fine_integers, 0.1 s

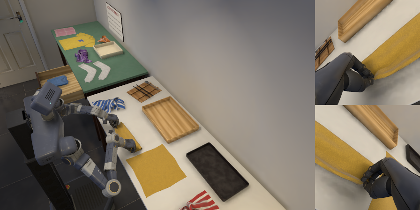R 449 -143 830, 0 0 -100, 100 7 0, 0, tips 15 46 121, 25 53 125, 5 54 124, -13 51 122, -28 53 109. L 441 127 830, 0 0 -100, -100 2 0, 0, tips 15 -41 125, 22 -52 126, 6 -51 126, -12 -47 121, -28 -49 109. Base. Camera 112 -1120 2159, 38 65 -66, 87 -50 0
44908,-14327,83005,21424,22932,-14,0,1537,4620,12127,2457,5323,12456,458,5424,12406,-1263,5099,12170,-2807,5296,10933,44118,12723,83031,22017,-22382,-42,0,1512,-4081,12480,2235,-5167,12608,581,-5112,12569,-1232,-4691,12141,-2757,-4854,10904,0,0,0

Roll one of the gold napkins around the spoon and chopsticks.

45856,-14336,84547,21421,22930,-18,0,1937,7120,10827,1991,3734,11692,501,4734,12077,-1263,4999,12170,-2707,5196,10933,45066,12714,84677,22018,-22379,-34,0,1983,-7771,10488,1850,-2993,11615,514,-3990,11961,-1232,-4684,12141,-2748,-4851,10904,-18,-25,-1
